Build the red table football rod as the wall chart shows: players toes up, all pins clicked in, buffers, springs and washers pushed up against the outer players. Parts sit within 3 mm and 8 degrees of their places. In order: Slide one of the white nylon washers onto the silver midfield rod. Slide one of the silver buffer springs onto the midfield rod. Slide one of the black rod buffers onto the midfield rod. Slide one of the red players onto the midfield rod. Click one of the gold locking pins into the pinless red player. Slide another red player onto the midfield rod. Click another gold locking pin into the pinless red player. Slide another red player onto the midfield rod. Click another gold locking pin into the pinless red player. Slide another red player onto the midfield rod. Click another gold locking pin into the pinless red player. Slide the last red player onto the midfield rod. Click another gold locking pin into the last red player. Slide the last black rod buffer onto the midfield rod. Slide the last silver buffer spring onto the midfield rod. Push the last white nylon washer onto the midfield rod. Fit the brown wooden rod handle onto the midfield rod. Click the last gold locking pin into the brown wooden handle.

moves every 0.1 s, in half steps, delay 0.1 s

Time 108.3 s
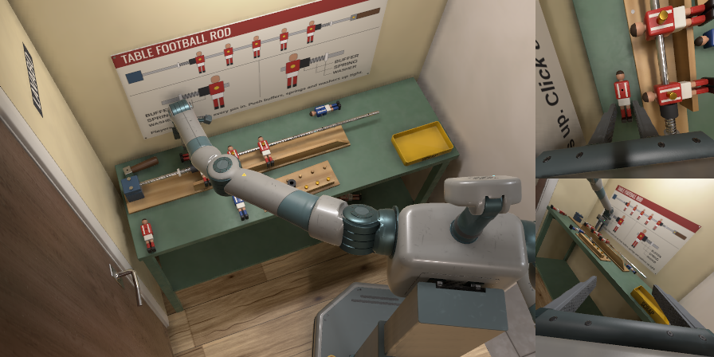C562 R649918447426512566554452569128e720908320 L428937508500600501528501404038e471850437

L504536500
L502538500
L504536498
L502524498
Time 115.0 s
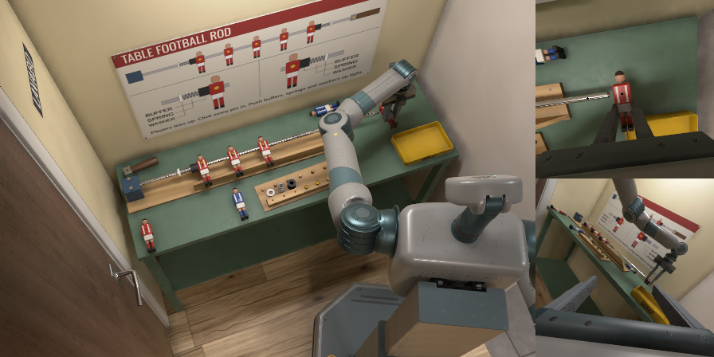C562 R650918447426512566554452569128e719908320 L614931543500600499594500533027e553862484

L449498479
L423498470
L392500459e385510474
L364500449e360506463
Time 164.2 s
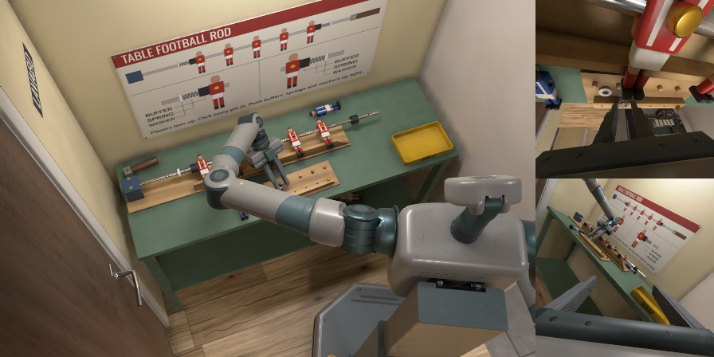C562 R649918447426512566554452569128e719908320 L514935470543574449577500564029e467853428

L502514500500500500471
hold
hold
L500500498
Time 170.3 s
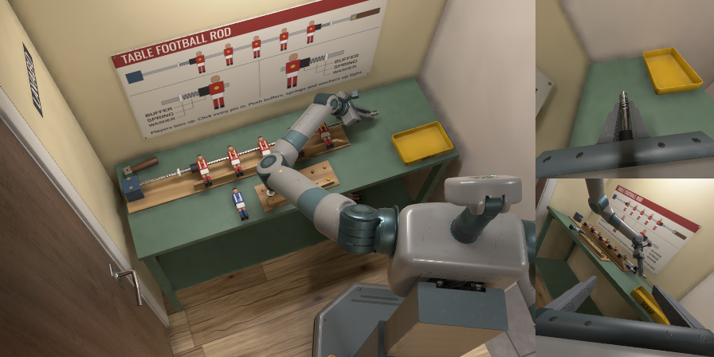C562 R649918447426512566554452569128e719908320 L597931546570567526534500406019e506881457

hold
hold
hold
L498500498500500502511
hold
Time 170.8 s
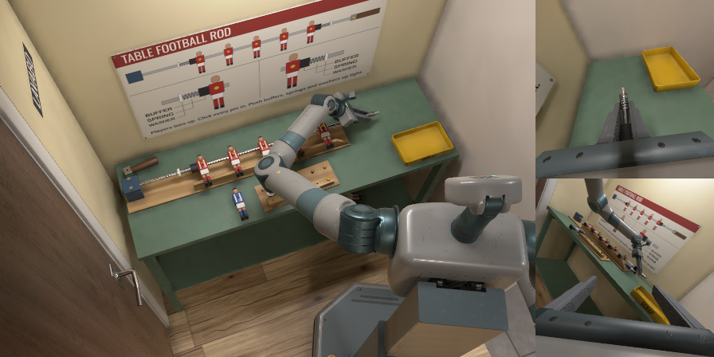C562 R650918447426512566554452569128e719908320 L595931545570567526534500406019e504881455

hold
L500498498500500500500
L500494498
L498468498
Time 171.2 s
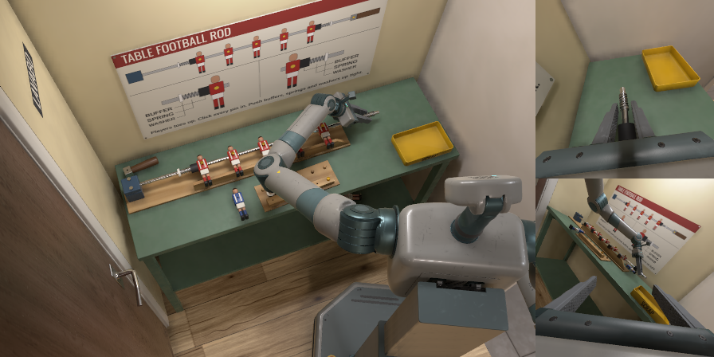C562 R649918447426512566554452569128e719908320 L595932545570567525534500406030e504881456

L492438492500502500500
L466416468502512504500
L435414439502522510500
L400436411501536516500
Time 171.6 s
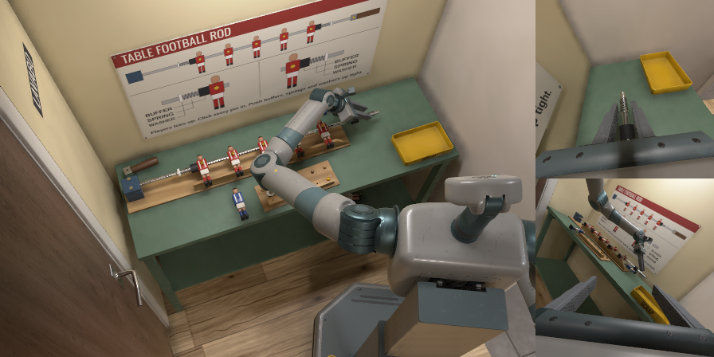C562 R650918447426512566554452569128e719908320 L592922543570568524531501405030e501878456

L381462392501550518500e416440458
L370484381501558518500
L366496377501564518500
L364500375499566516500
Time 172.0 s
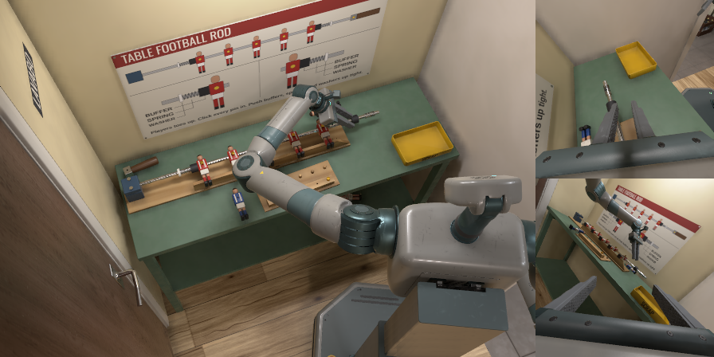C562 R649918447426512566554452569128e719908320 L571916525566575505502505400030e485867447

L362500375499566514500
L362500375498566510500
L360500375496566508500
L360500375496568506500
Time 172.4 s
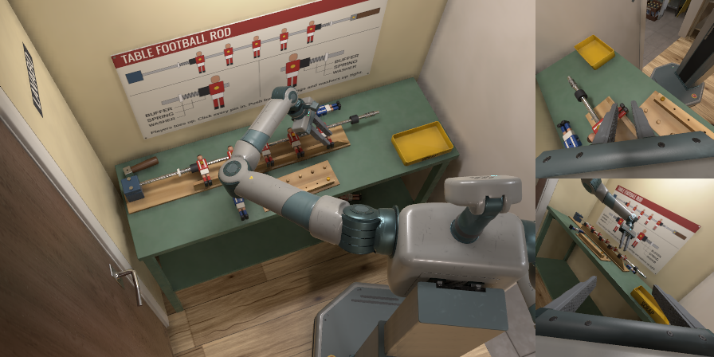C562 R649918447426512566554452569128e719908320 L552916508559579485471504404030e478862441

L360500375494568504500
L360500375492568500500e462462458
L360500377490566498500
L360510379490566496500
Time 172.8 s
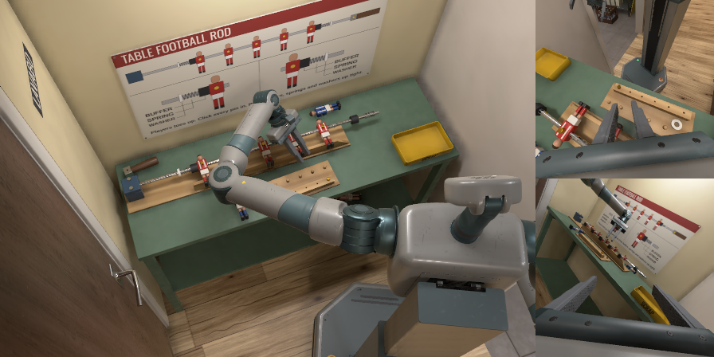C562 R649918447426512566554452569128e719908320 L530916488549580464439501421030e471856434

L364524383488562493500
L383552398490552494500
L408578419490538496509
L443588447494524498500
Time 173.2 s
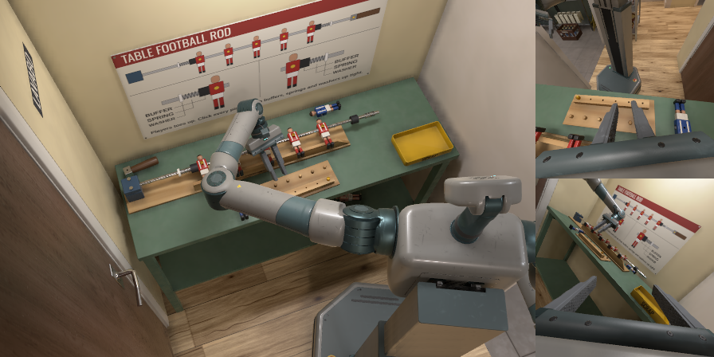C562 R649918447426512566554452569128e719908320 L507923470536576445416500446037e466853426

L469582470
L489556487
L496532496500502500500
hold
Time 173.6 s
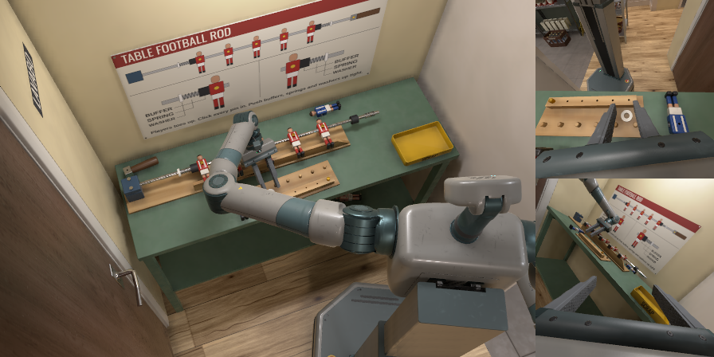C562 R649918447426512566554452569128e719908320 L503933466533574442413500450039e467857426

L500504498
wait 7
L502500500
hold
hold
hold
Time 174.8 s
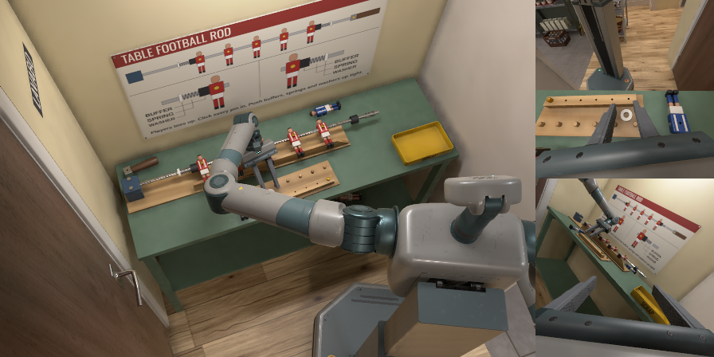C562 R649918447426512566554452569128e719908320 L503934466533574442413500450039e468857426

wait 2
L500514498
L502530498
L502544498
L502546500
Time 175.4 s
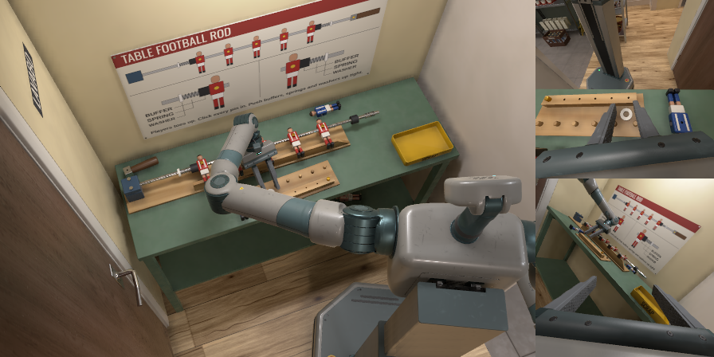C562 R649918447426512566554452569128e719908320 L503937466533574442413500450039e469859427

L502534500
L500518500500500500461
hold
L500502498
